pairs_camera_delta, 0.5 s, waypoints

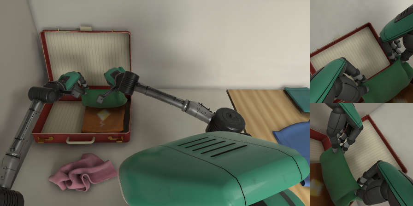R -162 -63 971, -3 37 93, -59 -76 28, 1, tips 15 36 125, 23 53 127, 1 51 126, -13 47 122, -28 49 110. L -282 -55 959, 23 35 91, -11 94 -33, 3, tips 17 -35 125, 22 -53 127, 6 -53 127, -13 -48 122, -28 -49 109. Base. Camera 769, 4 -76 -65

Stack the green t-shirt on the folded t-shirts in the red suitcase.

R: position x=+0 y=+78 z=+0 rotation rx=-13.4 ry=+0.2 rz=-0.6 grip=-1 thumb thumb_x=+6 thumb_y=+39 thumb_z=-22 index index_x=-5 index_y=-27 index_z=-14 middle middle_x=+4 middle_y=-14 middle_z=-7 ring ring_x=+0 ring_y=+1 ring_z=+0 little little_x=+0 little_y=+0 little_z=+0 | L: position x=+0 y=+78 z=-2 rotation rx=-13.7 ry=-0.1 rz=-0.2 grip=-3 thumb thumb_x=+4 thumb_y=-41 thumb_z=-22 index index_x=-4 index_y=+26 index_z=-13 middle middle_x=-1 middle_y=+16 middle_z=-9 ring ring_x=+0 ring_y=+0 ring_z=-1 little little_x=+0 little_y=-1 little_z=+0 | base forward=+0 left=+0 turn_left=+0.0
